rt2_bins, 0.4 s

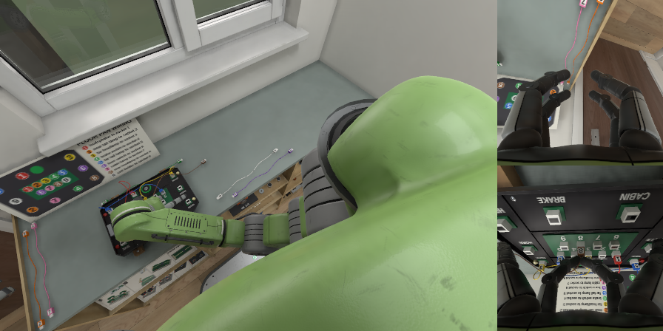R 448 94 55, 47 -3 -88, 3 100 -1, 126, tips 18 -103 129, 18 103 128, -18 7 142, -18 -6 146. L 425 494 148, 48 13 -87, -27 96 0, 30, tips 18 23 147, 18 -23 146, -18 -23 147, -18 23 147. Base. Camera 82 -40 734, 39 -29 -87, -60 -80 0

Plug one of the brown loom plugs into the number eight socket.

0 128 128 128 128 128 128 0 128 128 128 128 128 128 128 128 128 128 127 127 128 128 128 128 128 128 195 128 128 128 128 128 128 128 128 128 128 128 128 128 128 128
